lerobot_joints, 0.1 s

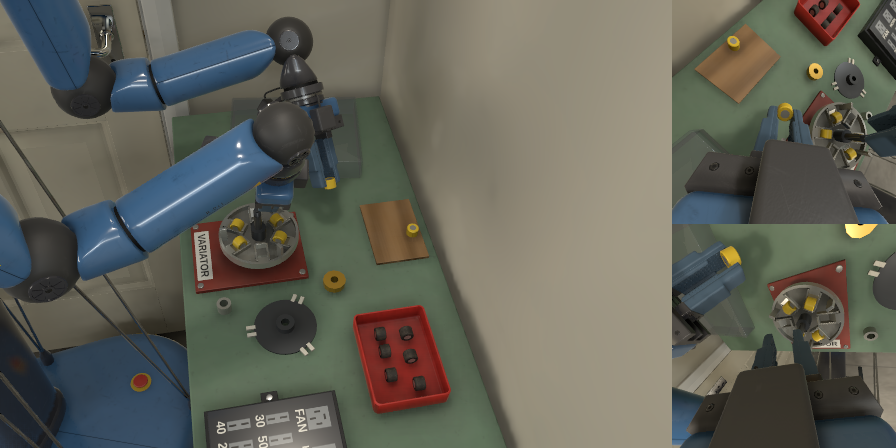R joints -37 21 88 24 -105 33, 418 150 132, -20 35 -92, 16 -91 -38, 25. L joints 23 1 102 39 -93 -55, 490 239 93, 36 -53 -76, -65 -73 21, 19. Torso joints 777. Base. Camera 603 -538 908, -7 64 -76, 99 16 3
{"right_j1.pos": -37.0, "right_j2.pos": 21.3, "right_j3.pos": 88.1, "right_j4.pos": 24.3, "right_j5.pos": -104.8, "right_j6.pos": 32.7, "right_grip.pos": 26, "left_j1.pos": 23.3, "left_j2.pos": 0.6, "left_j3.pos": 102.4, "left_j4.pos": 39.4, "left_j5.pos": -93.1, "left_j6.pos": -54.9, "left_grip.pos": 20, "t1.pos": 776.9, "forward.pos": 0.0, "left.pos": 0.0, "turn_left.pos": 0.0}

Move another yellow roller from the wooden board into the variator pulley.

{"right_j1.pos": -33.8, "right_j2.pos": 28.6, "right_j3.pos": 74.1, "right_j4.pos": 37.8, "right_j5.pos": -97.6, "right_j6.pos": 17.1, "right_grip.pos": 26, "left_j1.pos": 32.5, "left_j2.pos": -2.5, "left_j3.pos": 103.6, "left_j4.pos": 50.5, "left_j5.pos": -98.1, "left_j6.pos": -77.2, "left_grip.pos": 0, "t1.pos": 776.9, "forward.pos": 0.0, "left.pos": -0.1, "turn_left.pos": 0.0}
